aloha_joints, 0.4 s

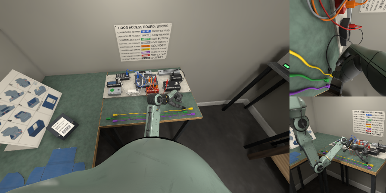R joints -7 6 113 -47 -79 -21, 592 -129 893, -3 -81 -58, 100 -1 -3, 11, tips 20 35 148, 21 78 150, 8 52 89, -14 49 79. Torso joints 596. Base. Head 14 53. Camera 102 17 1568, 58 14 -80, 23 -97 0
[-0.120, 0.110, 1.978, -0.826, -1.374, -0.369, 0.10, 0.020, 0.035, 0.148, 0.021, 0.078, 0.150, 0.008, 0.052, 0.089, -0.014, 0.049, 0.079, 0.596, 0.000, 0.000, 0.000, 0.236, 0.926]

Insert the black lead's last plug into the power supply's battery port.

[-0.068, 0.081, 1.940, -0.806, -1.297, -0.352, 0.05, 0.020, 0.041, 0.148, 0.021, 0.073, 0.149, 0.008, 0.052, 0.088, -0.014, 0.049, 0.078, 0.596, 0.000, 0.000, -0.001, 0.234, 0.926]
